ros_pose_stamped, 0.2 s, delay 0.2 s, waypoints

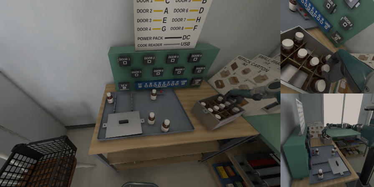R 561 -561 105, 0 -1 -100, 92 39 0, 12, tips 15 28 124, 15 64 125, 7 45 63, -10 42 56, -22 42 51. Base. Camera 135 -3 576, 73 3 -69, 4 -100 0
pose: {position: {x: 0.5609, y: -0.5612, z: 0.1051}, orientation: {x: 0.553, y: 0.833, z: -0.003, w: 0.002}}
gripper: {position: 0.0117}
thumb: {thumb_x: 0.0153, thumb_y: 0.0279, thumb_z: 0.1240}
index: {index_x: 0.0154, index_y: 0.0643, index_z: 0.1248}
middle: {middle_x: 0.0069, middle_y: 0.0448, middle_z: 0.0629}
ring: {ring_x: -0.0099, ring_y: 0.0423, ring_z: 0.0558}
little: {little_x: -0.0221, little_y: 0.0422, little_z: 0.0507}
base: {forward: 0.0000, left: 0.0000, turn_left: 0.000}

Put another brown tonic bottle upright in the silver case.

pose: {position: {x: 0.5610, y: -0.5612, z: 0.1034}, orientation: {x: 0.553, y: 0.833, z: -0.003, w: -0.003}}
gripper: {position: 0.0157}
thumb: {thumb_x: 0.0152, thumb_y: 0.0247, thumb_z: 0.1241}
index: {index_x: 0.0150, index_y: 0.0671, index_z: 0.1250}
middle: {middle_x: 0.0069, middle_y: 0.0448, middle_z: 0.0628}
ring: {ring_x: -0.0100, ring_y: 0.0425, ring_z: 0.0557}
little: {little_x: -0.0210, little_y: 0.0405, little_z: 0.0522}
base: {forward: -0.0005, left: -0.0005, turn_left: 0.000}
